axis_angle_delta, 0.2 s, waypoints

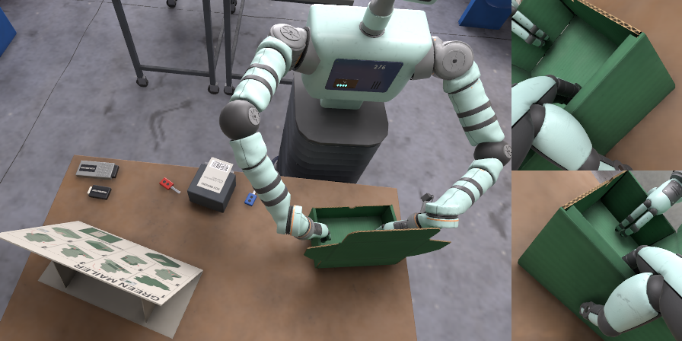R 480 -105 31, 0 0 -100, -8 100 0, 8, tips 13 34 102, 17 54 105, 4 55 104. L 460 131 21, -1 16 -99, -7 98 16, 66, tips 13 0 104, 18 -79 105, 3 -78 105. Base. Camera 849 -314 1023, -52 2 -86, -3 100 4

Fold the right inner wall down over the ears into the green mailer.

right position: 0.0 0.0 0.1; rotation: 0.85 0.09 0.51 1.5; gripper: 0.0; thumb: 0.6 3.0 -1.9; index: 0.0 -2.3 -1.0; middle: 0.0 -0.6 -0.3
left position: 0.0 -0.2 -0.5; rotation: 0.98 0.18 0.11 0.7; gripper: 6.5; thumb: 0.0 -0.1 0.0; index: 0.0 0.0 0.0; middle: 0.0 -0.1 0.0
base: 0.0 0.0 0.0
